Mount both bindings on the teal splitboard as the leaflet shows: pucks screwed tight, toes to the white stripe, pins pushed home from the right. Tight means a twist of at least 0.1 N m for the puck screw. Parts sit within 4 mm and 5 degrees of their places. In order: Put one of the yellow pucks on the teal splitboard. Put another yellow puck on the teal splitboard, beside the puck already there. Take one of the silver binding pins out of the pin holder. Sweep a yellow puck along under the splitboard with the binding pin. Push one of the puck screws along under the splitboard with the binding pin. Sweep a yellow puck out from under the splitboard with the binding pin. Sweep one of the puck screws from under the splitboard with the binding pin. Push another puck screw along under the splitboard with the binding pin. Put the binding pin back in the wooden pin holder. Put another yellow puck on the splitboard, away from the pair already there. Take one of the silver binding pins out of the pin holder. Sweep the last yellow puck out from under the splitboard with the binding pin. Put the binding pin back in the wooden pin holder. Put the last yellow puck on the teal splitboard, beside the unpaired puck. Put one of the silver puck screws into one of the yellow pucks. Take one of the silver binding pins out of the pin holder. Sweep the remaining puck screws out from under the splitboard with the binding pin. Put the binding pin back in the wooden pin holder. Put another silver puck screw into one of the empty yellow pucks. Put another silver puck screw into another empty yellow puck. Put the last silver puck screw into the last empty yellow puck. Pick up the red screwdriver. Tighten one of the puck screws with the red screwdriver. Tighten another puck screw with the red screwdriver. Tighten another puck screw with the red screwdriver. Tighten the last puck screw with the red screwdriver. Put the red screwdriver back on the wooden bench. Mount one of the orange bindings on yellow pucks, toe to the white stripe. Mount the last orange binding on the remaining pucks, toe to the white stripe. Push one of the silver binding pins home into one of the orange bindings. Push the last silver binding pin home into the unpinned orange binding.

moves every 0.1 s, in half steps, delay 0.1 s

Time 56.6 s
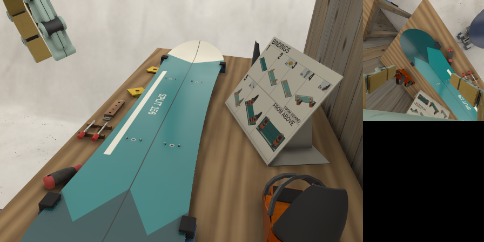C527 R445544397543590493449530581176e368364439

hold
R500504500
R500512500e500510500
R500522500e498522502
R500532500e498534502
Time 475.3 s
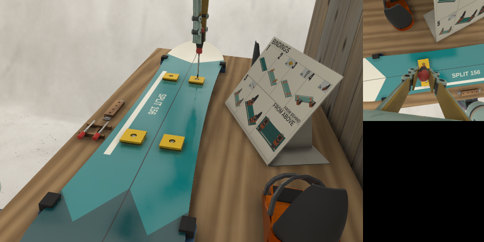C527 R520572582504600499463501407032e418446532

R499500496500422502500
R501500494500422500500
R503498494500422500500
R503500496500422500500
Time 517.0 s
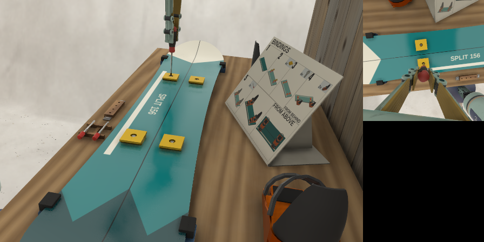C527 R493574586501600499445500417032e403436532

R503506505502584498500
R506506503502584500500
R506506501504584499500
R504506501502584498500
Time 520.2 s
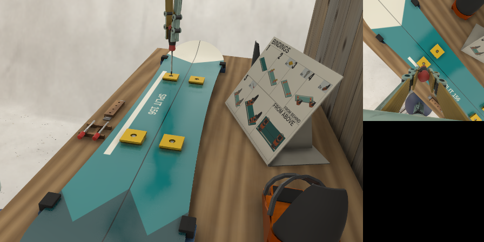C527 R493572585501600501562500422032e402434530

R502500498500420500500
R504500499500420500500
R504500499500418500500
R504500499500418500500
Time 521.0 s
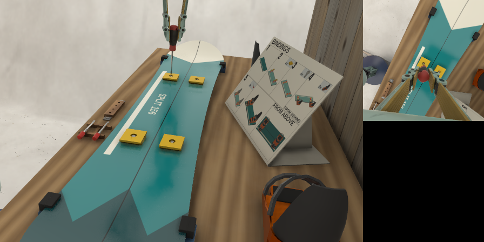C527 R495572585500600501597500525032e404435530

R504500503500418498500
R502500502500420498500
R502500502500420500500
R502504502500428500500
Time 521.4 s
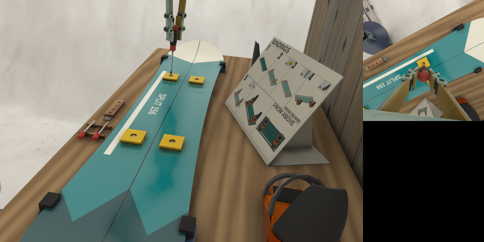C527 R495572585500600501560499580032e404436531

R502512502498458500500
R500516500500498500500
R498514498500540500500
R499506496500570500500
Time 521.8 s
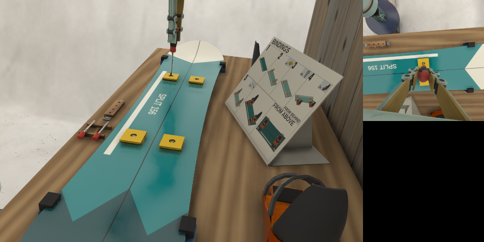C527 R496574585499600500539500592032e405437532

R496506497500584500500
R498506498500584500500
R496506497500584500500
R496506499502584500500
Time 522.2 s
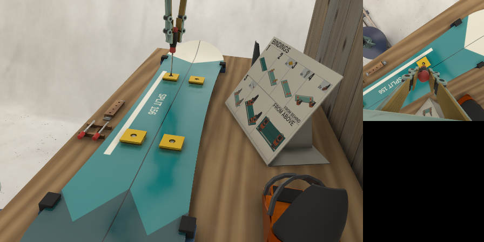C527 R495574585500600501582500557032e405436531

R496506499500582500500
R496506499500582500500
R498506502502582500500
R498506502502584500500
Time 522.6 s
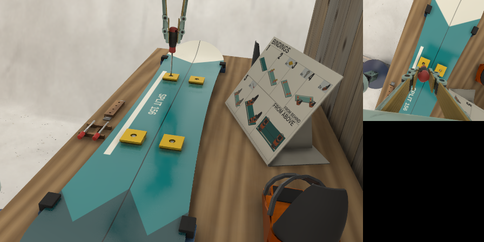C527 R494574585501600501600499501032e404435531

R498506502502584500500
R496506501500584500500
R495506503500582500500
R497506504500582500500
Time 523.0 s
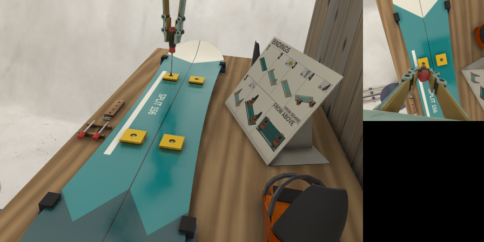C527 R494574585501600501582500443032e403435530

R499506504502582500500
R499506504502584500500
R499506504502584500500
R499506506500582500500
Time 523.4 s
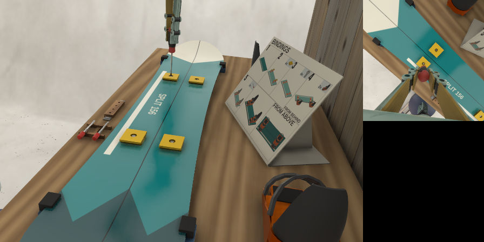C527 R493574585501600500535500406032e403435531

R499506504502582500500
R499506506502582500500
R501506504502584498500
R501506504502584498500
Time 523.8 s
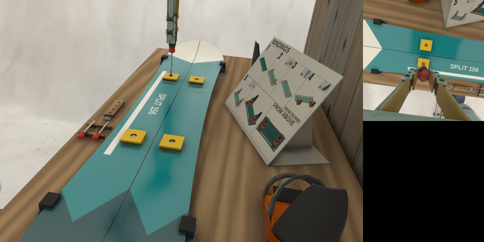C527 R493574586501600499476500403032e403435532

R503506505502582500500
R504506503502582498500
R503506505502584498500
R502506502502584498500
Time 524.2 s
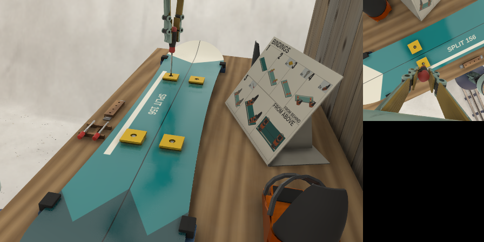C527 R493574587501600498425499434032e404436533

R504506503502582498500
R504506501502582498500
R506506501502584498500
R506506501502584498500
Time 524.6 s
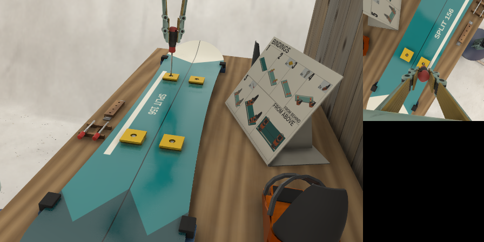C527 R494574587500600498401500489032e404437533

R504506501500584498500
R502506500500568498500
R502506500500534498500
R502506500500510498500
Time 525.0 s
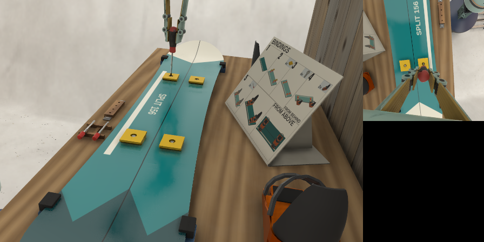C527 R495575587499600499410500544032e405437533

R500506500
hold
R500500500500492498500
R500492502498478500500
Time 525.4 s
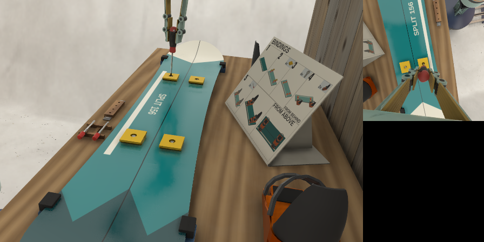C527 R495575587499600499412500548032e405437533

R498486502498458500500
R496488501498436500500
R496496499500420500500
R498502500500418500500
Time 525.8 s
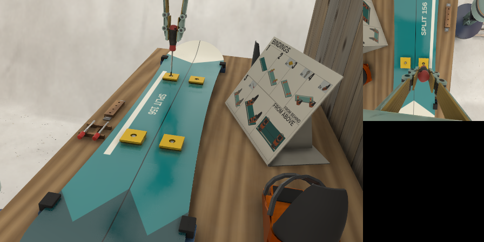C527 R494573587500600498402500519032e404437533

R496500499500418500500
R496498499500418500500
R496498497500418500500
R498500498500420500500
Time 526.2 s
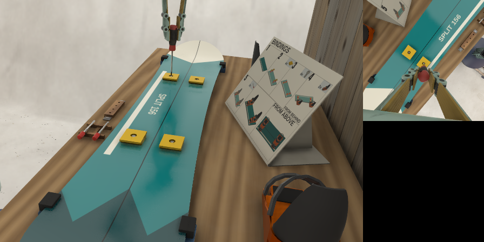C527 R494573587501600498409500459032e403436533

R498500498500420500500
R498500498498418500500
R497498495498418500500
R497498495498418500500
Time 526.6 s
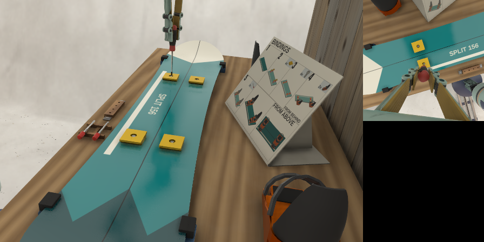C527 R493573587502600499449500414032e402435532

R499498496500420500500
R500500498500422502500
R501500496500422502500
R503500496500420500500
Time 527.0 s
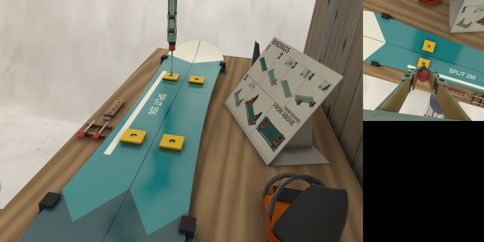C527 R493573586502600500506500400032e401434531

R501500496500420500500
R502500498500422500500
R502500498500422500500
R502498498500422500500
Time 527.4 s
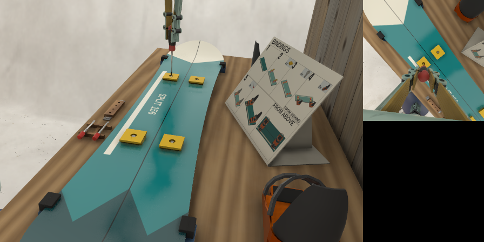C527 R493573585502600501561500421032e402434530

R502500498500422500500
R505500497500420500500
R505500497500420500500
R504498499500420498500
